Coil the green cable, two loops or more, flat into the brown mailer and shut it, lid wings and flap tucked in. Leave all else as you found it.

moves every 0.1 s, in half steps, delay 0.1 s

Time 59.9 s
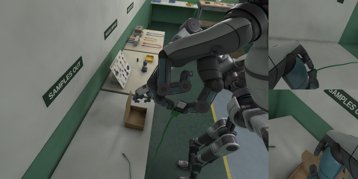C541 R524706453500600500400500493017t524532633i525584635m509554593e607599542 L522553295481571432596499473001t526457634i527427634m509444579e621600311

hold
hold
hold
hold
hold
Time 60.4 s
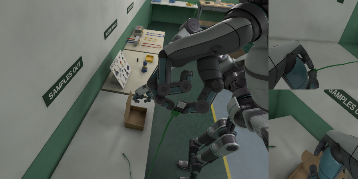C541 R524706453500600500400500493017t524532633i525584635m509554593e607599542 L522552295481571432596500473001t526457634i527427634m509444579e621600311

hold
hold
hold
Lt501488493
hold
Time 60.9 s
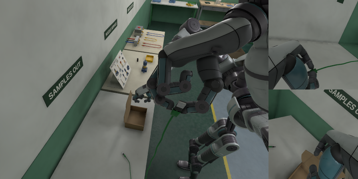C541 R524706453500600500400500493017t524532633i525584635m509554593e607599542 L522553295481571432596499473001t526457634i527427634m509444579e621600311

hold
hold
hold
hold
hold
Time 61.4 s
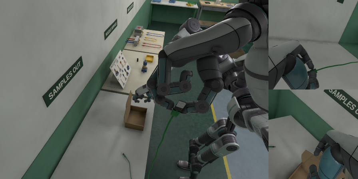C541 R524706453500600500400500493017t524532633i525584635m509554593e607599542 L522552295481571432596499473001t525457633i527427634m509444579e621600311

hold
hold
hold
hold
R493516486500496500500
R485534468500492500500
